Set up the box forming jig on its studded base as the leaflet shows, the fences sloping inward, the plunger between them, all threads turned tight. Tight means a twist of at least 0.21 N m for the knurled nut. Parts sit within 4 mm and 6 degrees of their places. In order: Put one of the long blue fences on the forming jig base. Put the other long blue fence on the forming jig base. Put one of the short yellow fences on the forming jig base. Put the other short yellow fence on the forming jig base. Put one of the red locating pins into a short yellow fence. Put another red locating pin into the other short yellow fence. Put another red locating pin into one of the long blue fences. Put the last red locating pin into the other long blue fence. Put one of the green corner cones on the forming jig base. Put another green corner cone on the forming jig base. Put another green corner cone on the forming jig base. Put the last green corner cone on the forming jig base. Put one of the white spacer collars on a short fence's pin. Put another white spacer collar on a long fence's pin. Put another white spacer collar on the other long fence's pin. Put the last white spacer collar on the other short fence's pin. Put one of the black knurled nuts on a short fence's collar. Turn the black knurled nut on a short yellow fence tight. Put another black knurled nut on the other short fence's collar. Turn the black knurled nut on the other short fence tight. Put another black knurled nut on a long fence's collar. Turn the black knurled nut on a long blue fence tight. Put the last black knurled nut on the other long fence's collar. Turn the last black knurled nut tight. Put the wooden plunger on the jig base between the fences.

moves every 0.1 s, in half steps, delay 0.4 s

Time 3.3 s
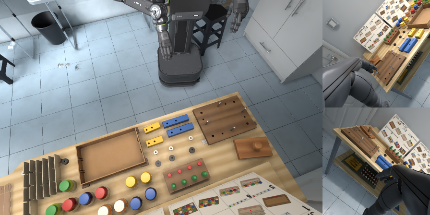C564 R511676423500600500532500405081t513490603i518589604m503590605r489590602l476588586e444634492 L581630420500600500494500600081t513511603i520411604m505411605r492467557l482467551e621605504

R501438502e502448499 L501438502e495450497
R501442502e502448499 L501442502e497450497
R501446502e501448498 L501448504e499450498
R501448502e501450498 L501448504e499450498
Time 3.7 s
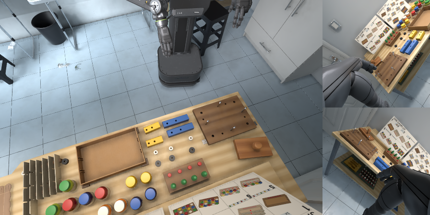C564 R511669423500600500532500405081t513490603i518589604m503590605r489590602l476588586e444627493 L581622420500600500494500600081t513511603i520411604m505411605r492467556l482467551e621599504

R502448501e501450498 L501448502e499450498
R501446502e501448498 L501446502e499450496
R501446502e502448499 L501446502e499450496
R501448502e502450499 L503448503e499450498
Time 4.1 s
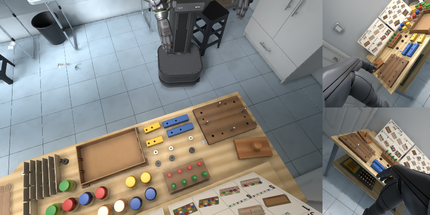C564 R511659423500600500532500405081t513490603i518589604m503590605r489590602l476588586e444618493 L581612420500600500494500600081t513511603i520411604m505411605r492467556l482467551e621590504

R503448503e501450498 L503448503e499452498
R503450503e501452498 L501452504e499452498
R501450502e501452498 L501450502e499452496
R501450502e501450498 L501450502e499452498
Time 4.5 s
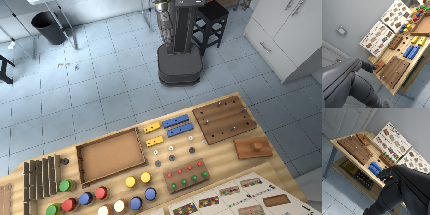C564 R511649423500600500532500405081t513490603i518589604m503590605r489590602l476588586e444609493 L581602420500600500494500600081t513511603i520411604m505411605r492467556l482467551e621580504

R501450502e501450498 L501450502e499450498
R501448502e501448498 L501450504e499450498
R501448502e501450498 L503448503e499450498
R501446502e501450498 L503448503e499450496
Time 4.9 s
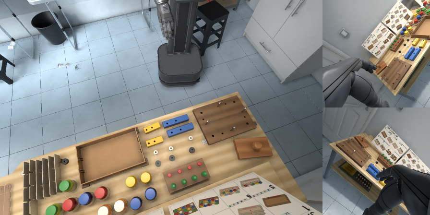C564 R511640423500600500532500405081t513490603i518589604m503590605r489590602l476588586e444600493 L581594420500600500494500600081t513511603i520411604m505411605r492467556l482467551e621572504

R503448503e501450498 L502448501e499450496
R503450503e501448498 L501450502e499450496
R501456504e501450498 L501456502e501450498
R501464502e499458498 L501466504e502456499
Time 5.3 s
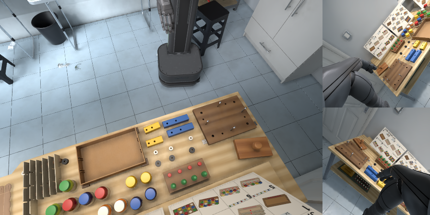C564 R511631423500600500532500405081t513490603i518589604m503590605r489590602l476588586e444591493 L581585420500600500494500600081t513511603i520411604m505411605r492467556l482467551e621562504

R501478502e499474498 L503476503e502472499
hold
hold
L501498502
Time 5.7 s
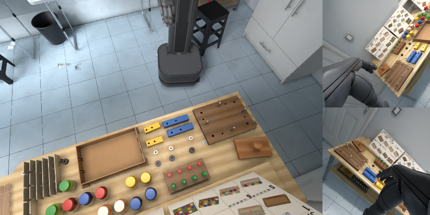C564 R511623423500600500532500405081t513490603i518589604m503590605r489590602l476588586e444581493 L581576420500600500494500600081t513511603i520411604m505411605r492467556l482467551e621553504

hold
hold
hold
B501499500
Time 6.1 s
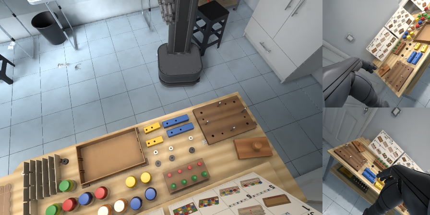C564 R511621423500600500532500405081t513490603i518589604m503590605r489590602l476588586e444578492 L581574420500600500494500600081t513511603i520411604m505411605r492467556l482467551e622549504

B504496500
B509492500
B515487501
B521482501
B526477501
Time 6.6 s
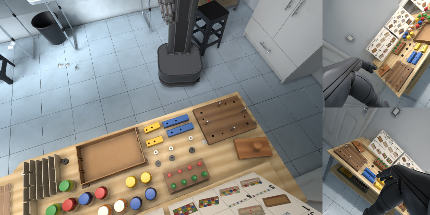C564 R511621423500600500532500405081t513490603i518589604m503590605r489590602l476588586e444578492 L581574420500600500494500600081t513511603i520411604m505411605r492467556l482467551e621549504

B531473501
B535469501
B539466501
B542463501
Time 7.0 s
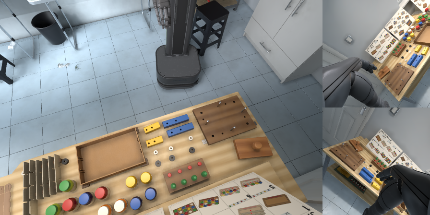C564 R505621415500600500532500405081t513490603i518589604m503590605r489590602l476588586e439578485 L575574412500600500494500600081t513511603i520411604m505411605r492467556l482467551e616550497

B546460501
B549457501
B551455501
B552454502
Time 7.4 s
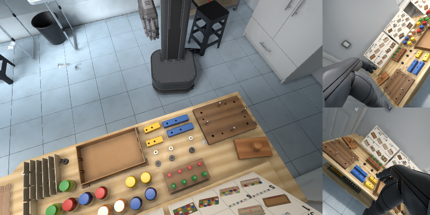C564 R493621398500600500532500405081t513490603i518589604m503590605r489590602l476588586e427578469 L563574396500600500493500600081t513511603i520411604m505411605r492467556l482467551e604549482

B553453502
B554453501
B554453501
B552454502
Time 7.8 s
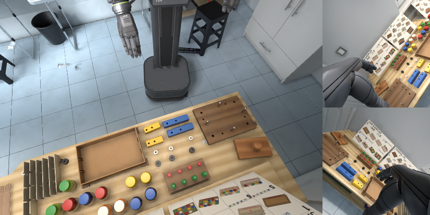C564 R475621375500600500533500405081t513490603i518589604m503590605r489590602l476588586e410578447 L545575372500600500493500600081t513511603i520411604m505411605r492467556l482467551e587549460

B551455502
B549457501
B547459501
B543462501
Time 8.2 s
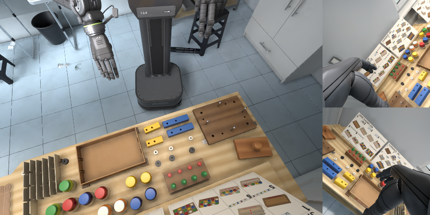C564 R457621350500600500533500406081t513490603i518589604m503590605r489590602l476588586e391578421 L527574348500600500493500600081t513511603i520411604m505411605r492467556l482467551e569549436

B540465501
B536469501
B531472501
B526476501
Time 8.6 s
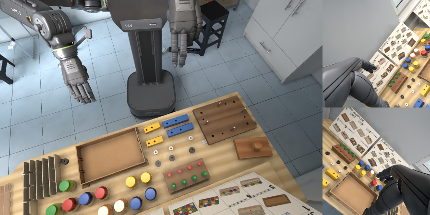C564 R440621327500600500534500406081t513490603i518589604m503590605r489590602l476588586e374578398 L510574325500600500492500600081t513511603i520411604m505411605r492467556l482467551e551549413

B522481501
B517486501
B511491500
B505496500
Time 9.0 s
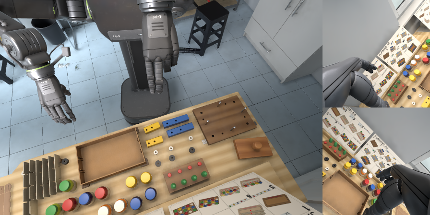C564 R428621311500600501534501406081t513490603i518589604m503590605r489590602l476588586e361578381 L499575309500600500492500600081t513511603i520411604m505411605r492467556l482467551e539549396

R503496505
hold
hold
hold
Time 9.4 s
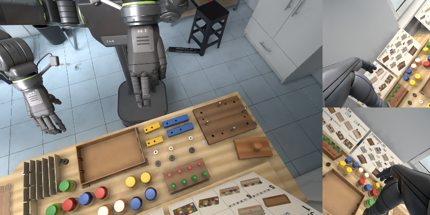C564 R424621304500600501534501406081t513490603i518589604m503590605r489590602l476588586e355578372 L494575302500600500492500600081t513511603i520411604m505411605r492467556l482467551e533549388

L503522505499512498500t500499500i500503501m500501500
L510544514499528496500t500495501i500506501m500505500
L517570525499546496500t500496501e582536497
L521588532499558496500t500496501i500502500m500501500e597552493
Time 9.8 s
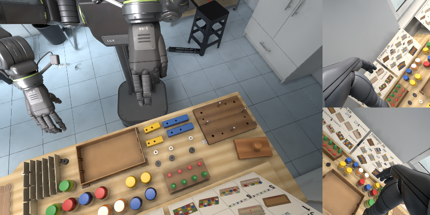C564 R424621305500600500534500406081t513490603i518589604m503590605r489590602l476588586e355578372 L494574303500600500492500600081t513511603i520411604m505411605r492467556l482467551e533549388

L523604533500566494500t500491502i500502501m500502501r500499499l500500499e600564495
L524612535500570492500t500498500i501500500m500502500e594570496
L522614536500572492500e585574494
L522614538500572494500i500499499e579578494
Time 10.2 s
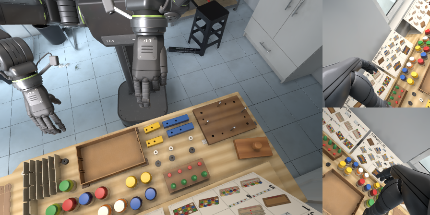C564 R424621305500600500534500406081t513490603i518589604m503590605r489590602l476588586e355578372 L496583305503600499511500599078t513507604i520417605m505415605r492467556l482467551e540552389

L524614537500574494500e570582492
L524614537500574494500e560584491
L524616535500574492500e551584491
L524616535500572492500e543580491
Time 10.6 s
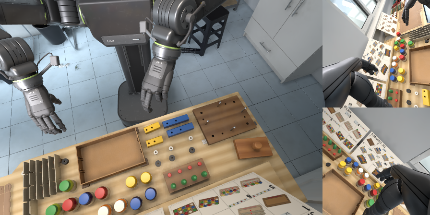C564 R424621304500600500534500406081t513490603i518589604m503590605r489590602l476588586e355578372 L500603311507600497551499586074t513503605i520417605m505417605r492466555l482467550e557563388

L522616536500572494500e534578489
L522614538498572494500e529574491
L524614537497572495500e523570492
L524614537493572498500e519570493
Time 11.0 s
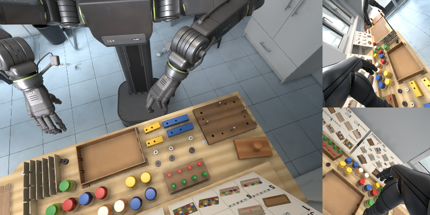C564 R424621304500600500534500406081t513490603i518589604m503590605r489590602l476588586e355578372 L504624317509599492584496554075t513504604i520417605m505417605r492466555l482467550e569578387

L524614535494574500500e517568495
L524614537492574500500e510564491
L526614535492574500500e506558490
L524614535492572500500e501556487
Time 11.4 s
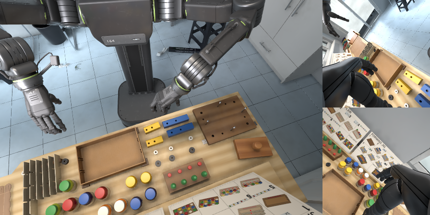C564 R424621304500600500534500406081t513490603i518589604m503590605r489590602l476588586e355578372 L508645323509599487599493513075t513504604i520417605m505417605r492466555l482467550e574591386

L524614535492572500500e493552479
L524614535492572500500e490552478
L524614535492574500500e487548474
L526612535492572500500e483548475
